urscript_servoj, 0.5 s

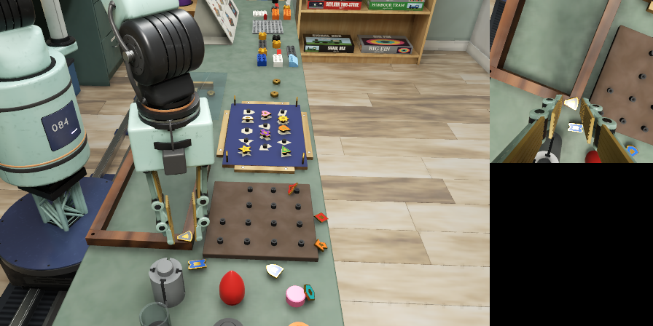R joints 23 42 100 0 38 32, 759 -308 50, -1 0 -100, 82 57 0, 37. Torso joints 16. Base. Camera 1082 -745 589, -33 73 -60, 91 42 0
servoj([0.3998, 0.7406, 1.7455, 0.0016, 0.6631, 0.5647])
rq_move(201)
set_torso([0.016])
set_base([0.000, 0.000, 0.0000])

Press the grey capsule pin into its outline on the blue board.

servoj([0.3999, 0.7452, 1.7484, 0.0017, 0.6538, 0.5733])
rq_move(255)
set_base([0.000, 0.000, 0.0004])
